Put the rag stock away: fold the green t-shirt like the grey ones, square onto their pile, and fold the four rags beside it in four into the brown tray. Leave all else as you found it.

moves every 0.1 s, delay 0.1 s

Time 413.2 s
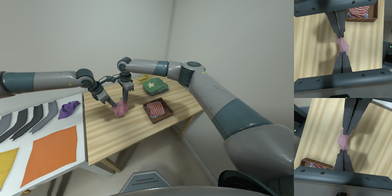C547 R464633366485598490440499580003e553565345 L448632355524595517560499420002e362549296

R538479512500505500500 L537479514501505500500e528487526
R538484513500504500500 L537484515501504499500
R537489514500504500500e527492500 L536488516502504499500
R536491515501504499500 L535491516502503499500
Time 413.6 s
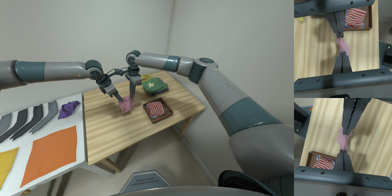C547 R477626371485598491444499583003e564561345 L460625360525595517556500417002e370544305

R536493516501504499500 L535493516502503500500
R536494516501504500500 L535493517502503500500
R537494517501504500500 L536494518502504500500
R538495517502504500500 L537494519502504500500
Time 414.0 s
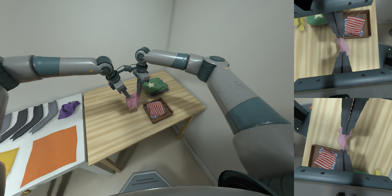C547 R489625376485599492448499585003e574559344 L472623366526595517552501415002e380543312

R539495517502504500500 L538496519502503500500
R539496517502503500500 L538496520502503500500
R538496517502503500500e525499494 L537496520502503500500
R536498517502503500500e523498494 L535496519502503501500
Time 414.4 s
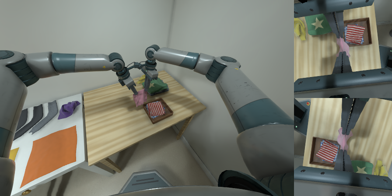C547 R502623383485599495451497587003e584558343 L485622373527595518549502413002e391544319

R532498515502503501500e520498495 L530497517502502501500
R526499512 L525499514502502500500
R520498509501502500500 L518498511502501500500
R513498505 L512498507
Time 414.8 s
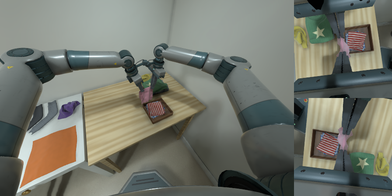C547 R512623388484599497454495589003e592557340 L495621379527595518546504411002e402544324

R507498502 L506499503
hold
hold
hold
hold
